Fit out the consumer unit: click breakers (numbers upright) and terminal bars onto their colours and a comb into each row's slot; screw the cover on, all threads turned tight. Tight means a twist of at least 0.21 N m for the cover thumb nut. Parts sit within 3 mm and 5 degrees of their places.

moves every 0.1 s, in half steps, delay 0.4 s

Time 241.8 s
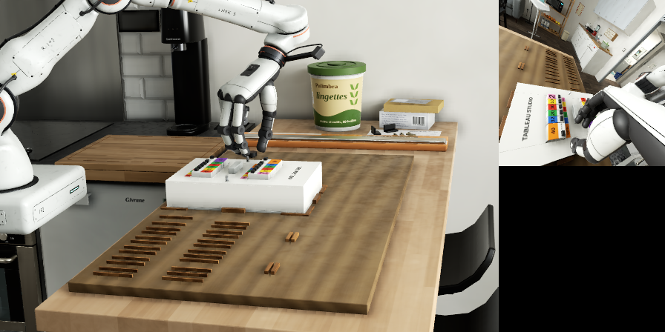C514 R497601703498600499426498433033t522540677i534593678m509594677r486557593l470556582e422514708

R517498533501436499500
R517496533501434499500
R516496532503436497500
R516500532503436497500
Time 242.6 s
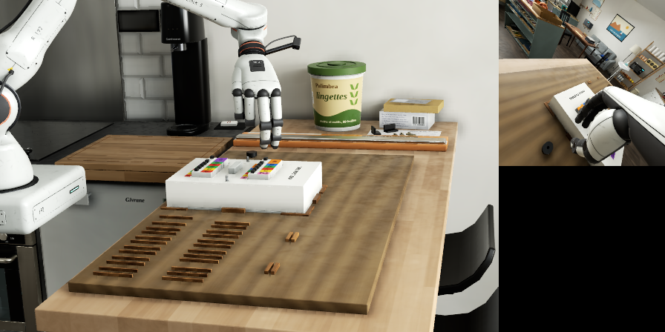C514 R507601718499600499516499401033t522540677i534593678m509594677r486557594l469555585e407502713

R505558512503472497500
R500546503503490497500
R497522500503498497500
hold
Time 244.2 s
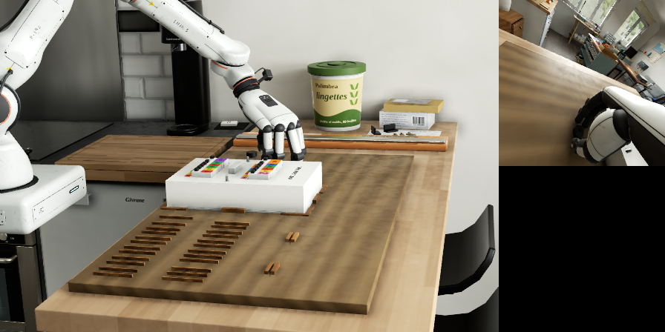C514 R514622727500600500571500429033t521540677i534593678m509594677r486557594l469555585e407501713

Rt501506499m500496500
Ri500495500m500496500
Rt501506499i500495500m500496500
Rt501507499i500495500m500496500
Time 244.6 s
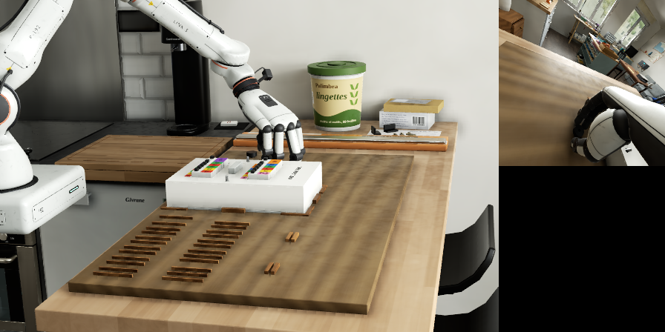C514 R513622727500600501571500429028t521541677i534589678m509590677r486557594l469555585e407501713

Rt501502500i500499500m500496501
Rt501504499i499499499m500501500
Rt501510498i499497499m500499499r500500498l501500498
Rt502516496i499494498m500496497r500500496l501501496
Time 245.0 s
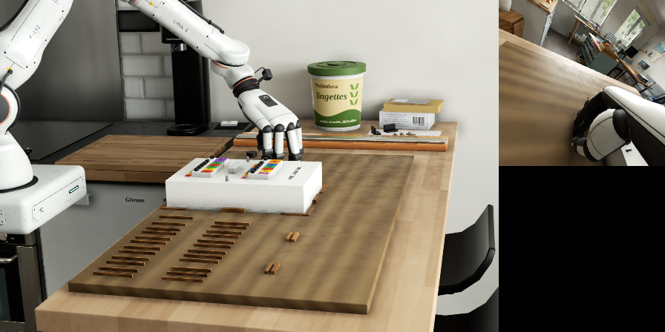C514 R513622727500600501571501430022t521541677i534584678m509585678r486557594l469555585e407501713

Rt502519495i499493498m500494497r500500496
Rt502518495r500500496l501501496
Ri499494498r500500496l501501496
Rr500500496
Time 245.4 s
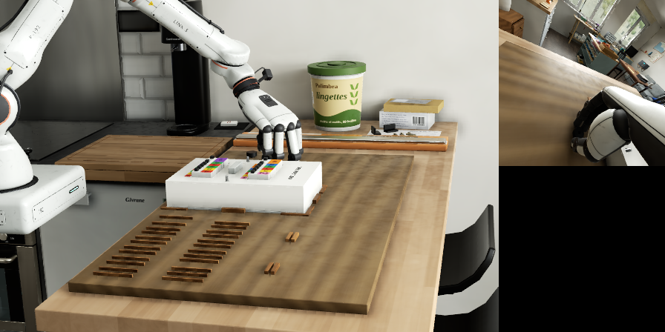C514 R513622727500600501571500429021t521541677i534583678m509584678r486557593l470555585e407501713

Rm499495498r500501496l500501497
Rr500501496l500501497
hold
R499488496497498500500r499501496l500501497
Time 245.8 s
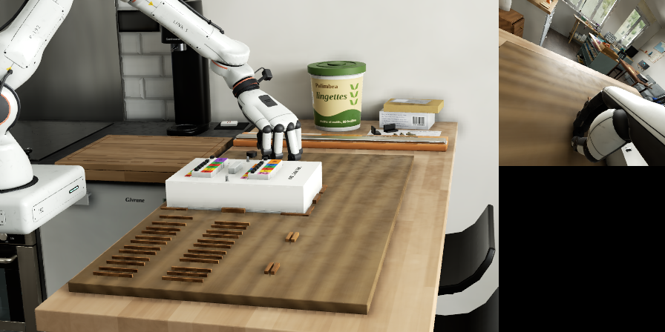C514 R513622727500600501571501430018t521543677i534581678m509583677r486557588l470557579e407501713

R497454494497496500500
R493426493499482499500
R486418488499462499500i498493498m500493498r500502499l500501499
R481436485500446500500
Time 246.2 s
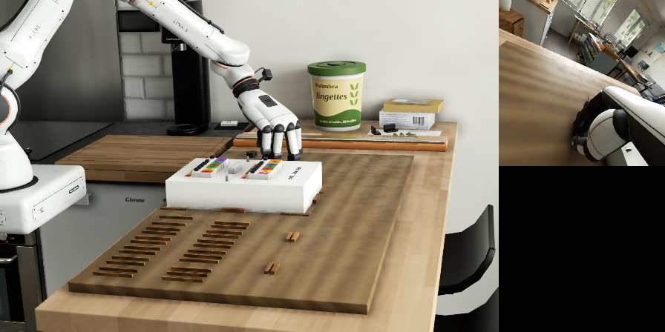C514 R513622727500600501571501429017t521543676i534581678m508583677r486558583l470558575e407501713

R480456483501436501500
R481478482501438501500t500514497m500493497r499502499
R484490485501450499500
R485496487503460500500
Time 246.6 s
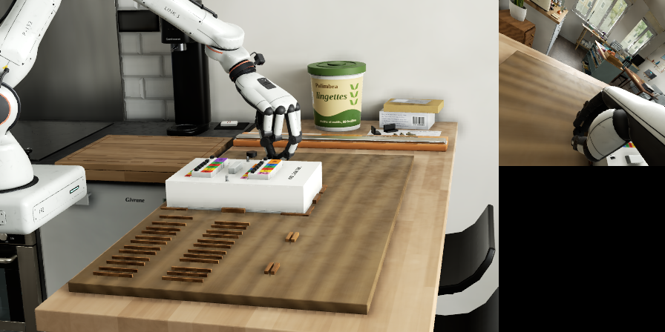C514 R512610725500600499581499441017t521545676i534582678m508584677r486559581l469559573e399495709

R488496487503462500500
R489496488501466499500
R491498490500472500500
R491498490501474501500
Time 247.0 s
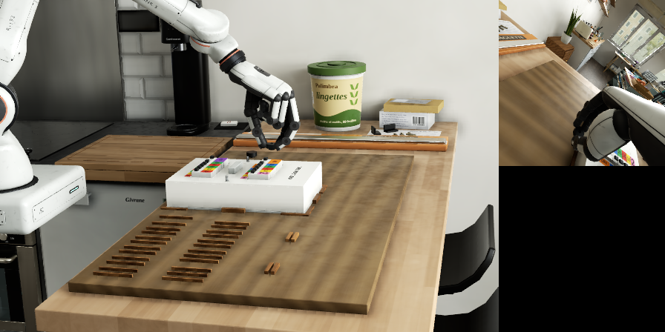C514 R509604722500600499598500482017t521545677i534582678m509584678r485561580l469560573e388489701

R491498490503474500500
R491498490503474500500
R491498490501472501500
R489496491501470501500
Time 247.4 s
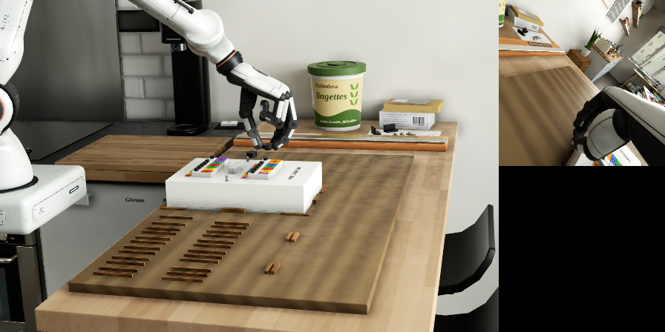C514 R506603720500600498600500508017t521545677i534582678m509584678r485561580l469560573e386488697

R489496491500470500500
R489496491500470500500
R489498488501464501500
R485498487501456501500
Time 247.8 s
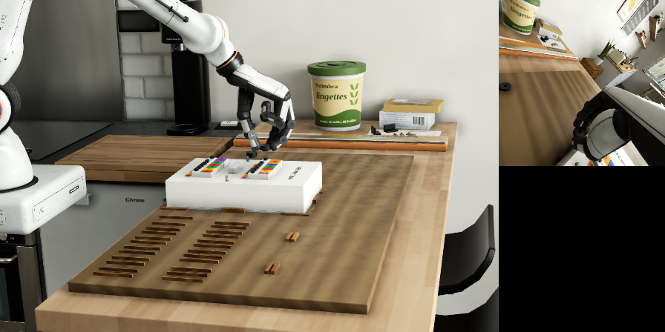C514 R505603719500600499596500528017t521545677i534582678m509584678r485561580l469560573e386488695

R482498484501450501500
R481496482501442501500t499514496
R480498481501436501500
R478498479501432504500
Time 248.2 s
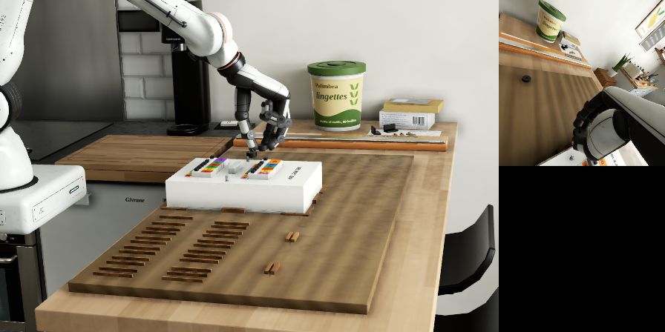C514 R503603717501600499584500555017t521545677i534582678m509584678r485561580l469560573e388488692

R478498479501432504500
R480500478500432503500
R478500479498432504500
R480502481500438506500
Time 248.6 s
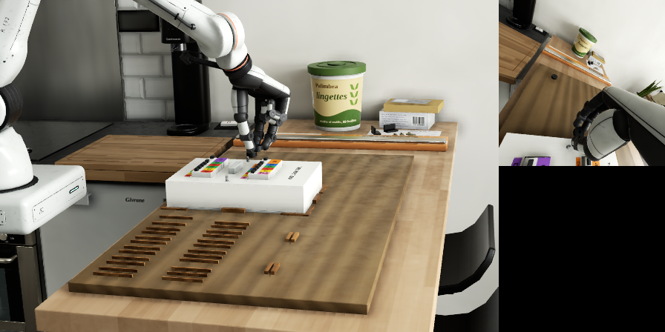C514 R500602714502600499557500582017t520545677i534582678m509584678r485561580l469560573e393491690

R481504482500446506500
R488504487498466504500
hold
hold
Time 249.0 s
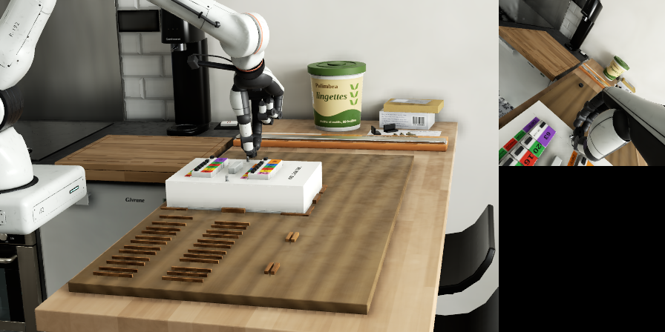C514 R496602710502600500508500600017t520545677i534582678m509584678r485561580l469560573e403496687

R496500498
hold
R500500500501500501500
R504504502503500503500
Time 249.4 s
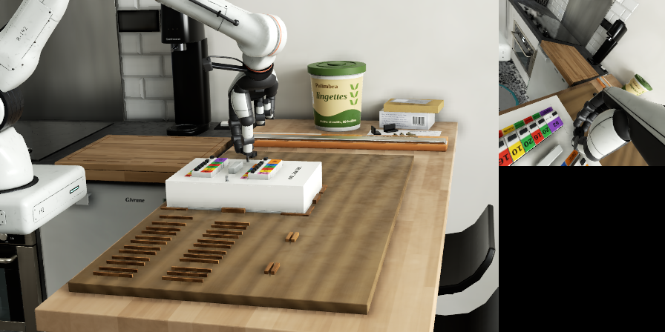C514 R494602708501600500482500598017t520545677i534582678m509584678r485561580l469560573e409500686

R503506503
R500504503
R498504504
R500504503
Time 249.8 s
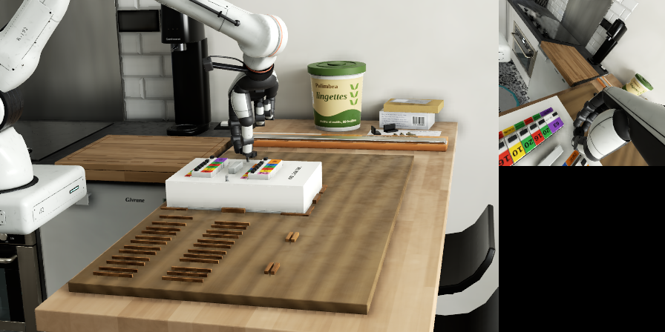C514 R494602708500600500482500598017t520545677i534582678m509584678r485561580l469560573e410500686

R499504501t501514496m500492496
R499502501
R497504500
R497506497
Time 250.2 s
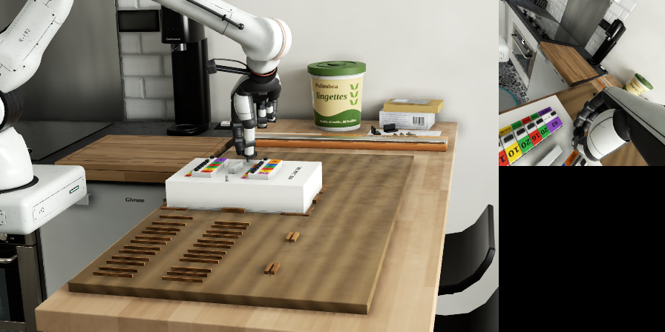C514 R494604709499600501482499598017t520545677i534582678m509584678r485561580l469560573e412502687

R497504497
hold
hold
R497502500499532499500
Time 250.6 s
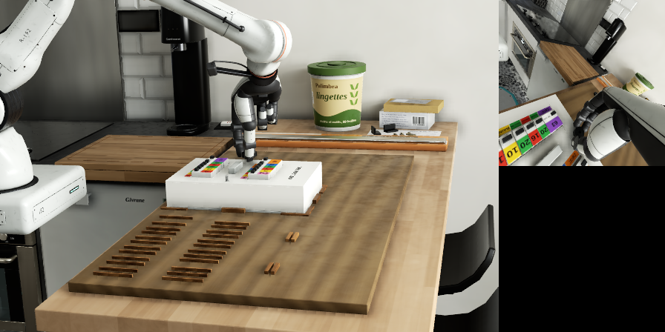C514 R495605709499600501482499598017t520544677i534581678m509583677r485561580l469560573e412502687

R497502500497566497500
R499502499497584497500
R499502499499594499500
R499500499500592497500
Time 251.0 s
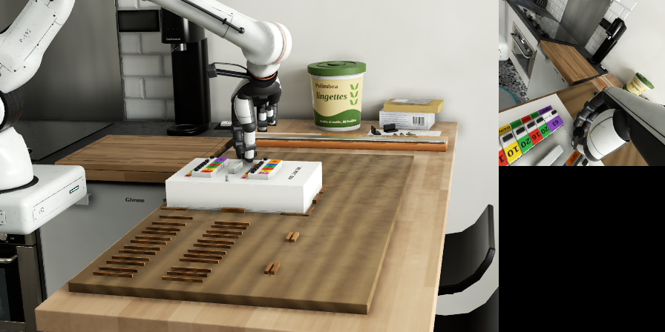C514 R495606709499600501482499598017t521544677i534581678m509583677r485561580l469560573e412502687

R499500499499588496500
R499500499499578496500
R499500499499564496500
R499502499497554497500
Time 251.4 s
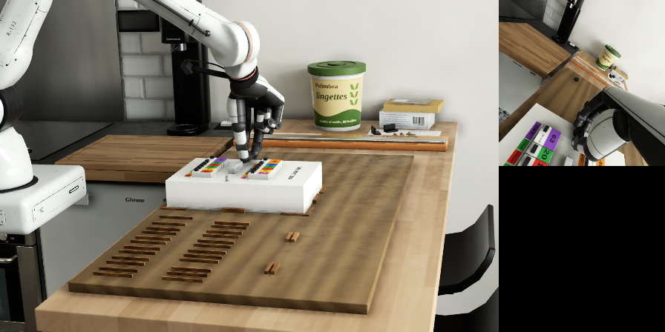C514 R495606709498600500540501592017t520544677i534581678m509583677r485561580l469560573e398493687

R499502499497544497500
R499500499499538499500
R497500497499532499500
R499502499497528500500
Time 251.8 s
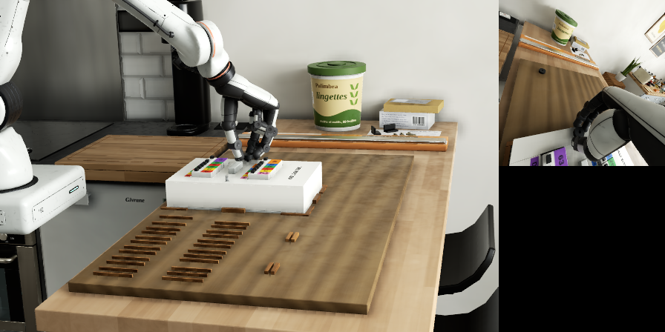C514 R495606709499600501587500549017t520544677i534581678m509583677r485561580l469560573e382486691

R499502499497526500500
R499500499499524499500
R497500497499522499500
R499502499500522500500
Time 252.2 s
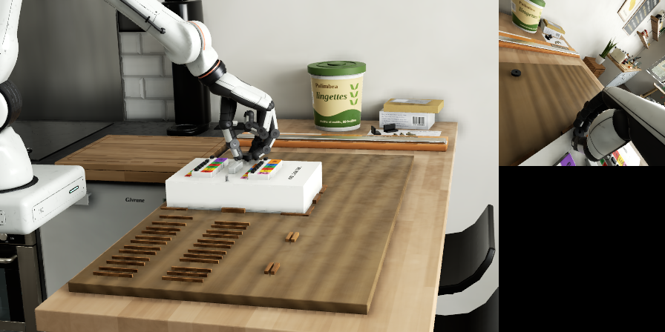C514 R495606709500600501597500526017t520544677i534581678m509583677r485561580l469560573e378486693

R499502499500524500500
R499502499499526501500
R499502499499528501500
R497502497499532501500
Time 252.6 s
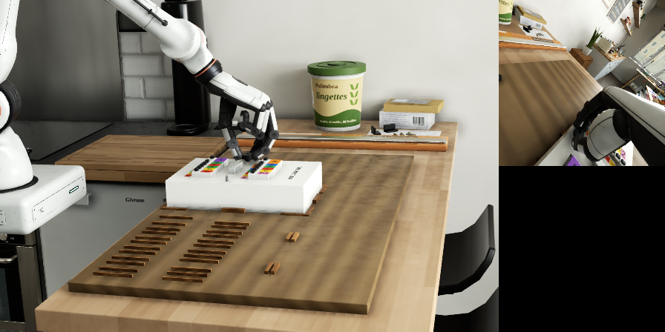C514 R495606709500600501600500507017t520544677i534581678m509583677r485561580l469560573e377485694

R499502496499536501500
R500502497500546500500
R497500497499554499500
R499502496497570500500
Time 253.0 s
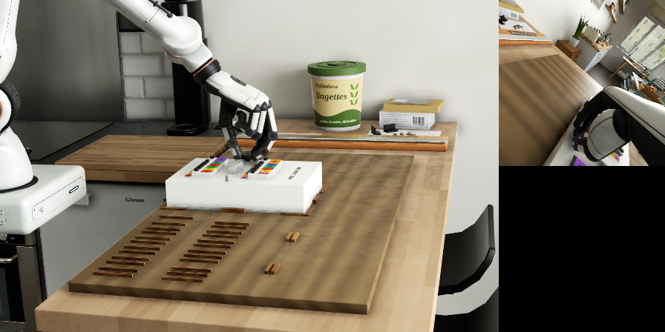C514 R495606709500600501599500487017t519544677i534581678m509583677r485561580l469560573e377485695

R499502496499584501500
R497502497499588501500
R497502497499582501500
R497502497500578503500
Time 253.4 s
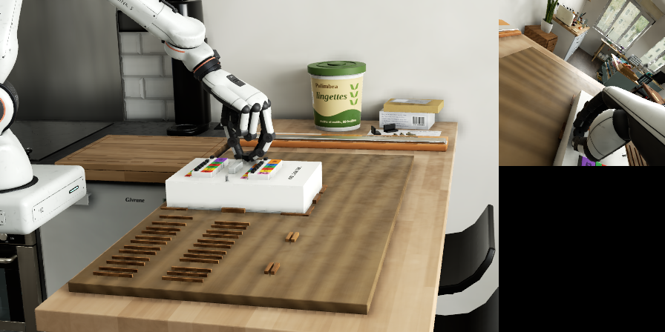C514 R495606708501600501586500449017t520544677i534581678m509583677r485561580l469560573e381487699

R497502497500576503500
R497502497500576503500
R497502497500576503500
R496502496500582503500t503516496i499495498m500494498
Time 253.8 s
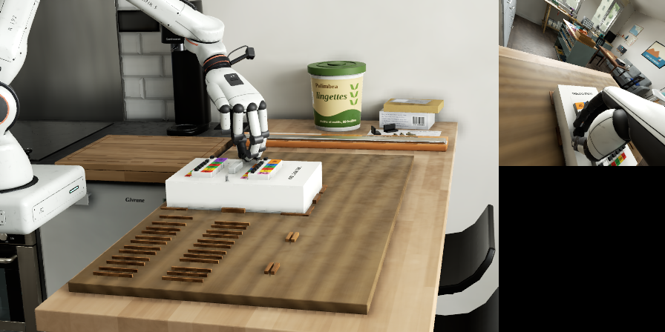C514 R495606708502600501539500408017t520544677i534581678m509583677r485561580l469560573e394492706

R494502497500586503500
R496502498501594501500
R494502497503602500500
R494502497504608502500
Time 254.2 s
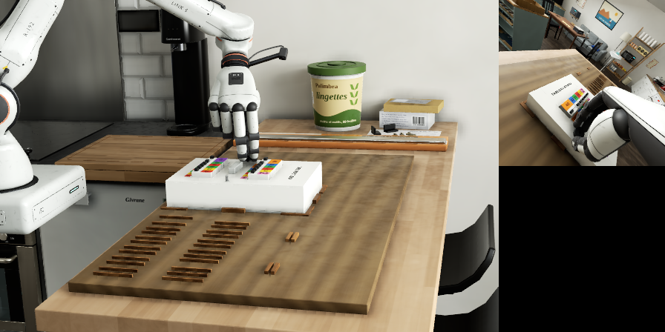C514 R495606708502600500481500402017t519543677i534580678m509583677r485561580l469560573e408502710

R496502498504612502500
R496502498503608500500
R496502498503604500500
R496502498504594499500
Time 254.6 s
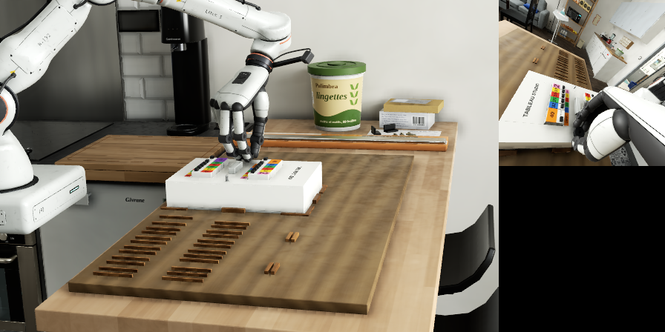C514 R494606708502600499427500432017t520544677i534581678m509583677r485561580l469560573e419511710

R496502498504582499500
R497500500504562499500t502508498i499497499m500496499
R499500499504534499500t501500500i500501500m500499500
R497500497504512499500t500499500m500501500
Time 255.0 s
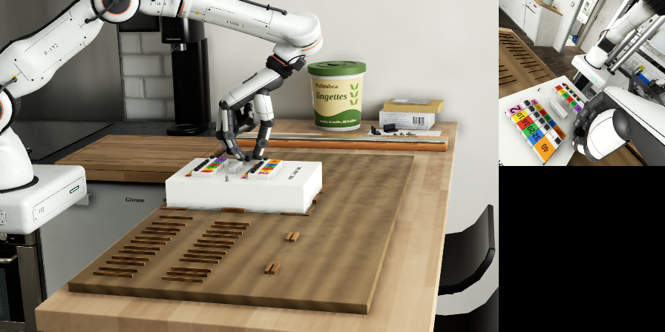C514 R494606709500600497401500517017t519544677i534581677m509584677r485561580l469560573e428518699

R496500498504502499500t500498500i500501500m500502500
Rt500498500i500502500m500502500
R499500499t501498500i500503500m500503500
Rt502493500i500512500m500510500r500497504l501497503
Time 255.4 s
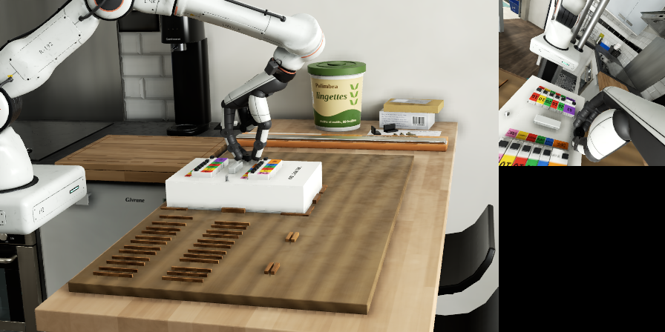C514 R494606709499600498415500552019t519543677i534582678m509584678r485561580l469560573e426516694

R500498500501492499500t502495500m500511500r501496505l500498504
R503496500501466499500t502496500m500507501r500498509l501497508
R504494502500438500500t501501500m500501501r500499506l501499505
R503496503499418501500i500501500m500499500
